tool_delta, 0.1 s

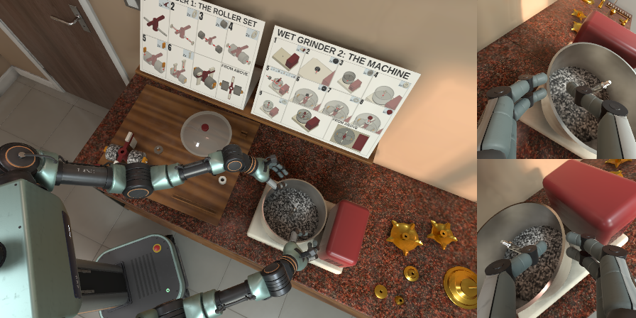R 240 1067 144, 56 62 55, 54 23 -81, 26, tips 0 -22 145, 12 21 146, -12 21 146. L 166 1066 361, 78 62 -9, 5 -21 -98, 26, tips 0 22 145, 12 -20 146, -12 -21 146. Base. Camera 1300, 0 92 38, 100 0 0

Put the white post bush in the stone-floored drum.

R497504496499498499507t500495500i500506500m500506500 L500493499501501502500t500500500i500500500m500501500 B500500500
